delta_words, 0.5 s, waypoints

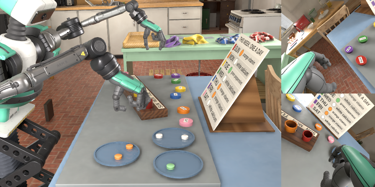R -40 362 859, -4 100 0, 99 4 15, 16, tips 17 25 106, 17 69 108, 7 44 74, -10 41 65, -21 39 58. L 55 300 1522, -1 100 0, -99 -1 12, 47, tips 15 -16 125, 24 -78 125, 6 -78 126, -10 -40 66, -22 -39 60. Base. Camera 434, -1 33 94, 100 3 0

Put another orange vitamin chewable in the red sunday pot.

R left 30 down 18 near 162 cw 9 tipright 2t500500500i500500500m499500501r500500501l500500500 L right 0 tipaway 0 close 1t500500500i500499500m500500500r500499499l500500500 B500500500
